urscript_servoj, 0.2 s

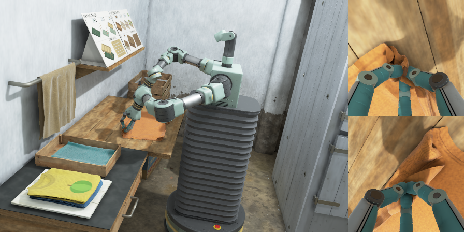R joints 101 25 -115 106 -135 73 61, 568 -85 885, 43 5 -90, -88 -16 -44, 0, tips 0 -5 147, 5 4 148, -10 6 147. L joints 70 47 -81 111 -154 95 45, 548 236 838, 39 0 -92, 91 16 39, 3, tips 0 5 147, 10 -7 146, -8 -7 147. Torso joints 329. Base. Camera 106 1920 1593, 9 -93 -35, -98 -14 11
servoj([1.7578, 0.4304, -2.0121, 1.8519, -2.3491, 1.2696, 1.0594]) # right
rq_move(255) # right
set_thumb([0.000, -0.005, 0.147]) # right
set_index([0.005, 0.004, 0.148]) # right
set_middle([-0.010, 0.006, 0.147]) # right
servoj([1.2265, 0.8286, -1.4069, 1.9294, -2.6824, 1.6546, 0.7783]) # left
rq_move(250) # left
set_thumb([0.000, 0.005, 0.147]) # left
set_index([0.010, -0.007, 0.146]) # left
set_middle([-0.008, -0.007, 0.147]) # left
set_torso([0.329])
set_base([0.000, 0.000, 0.0000])

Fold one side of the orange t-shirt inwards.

servoj([1.7571, 0.4369, -2.0306, 1.8955, -2.3800, 1.2712, 1.1063]) # right
rq_move(187) # right
set_thumb([0.000, 0.024, 0.127]) # right
set_index([-0.027, -0.016, 0.116]) # right
set_middle([0.022, -0.013, 0.118]) # right
servoj([1.2177, 0.8389, -1.4119, 1.9620, -2.7073, 1.6594, 0.8008]) # left
rq_move(195) # left
set_thumb([0.000, -0.022, 0.127]) # left
set_index([-0.021, 0.012, 0.120]) # left
set_middle([0.024, 0.014, 0.118]) # left
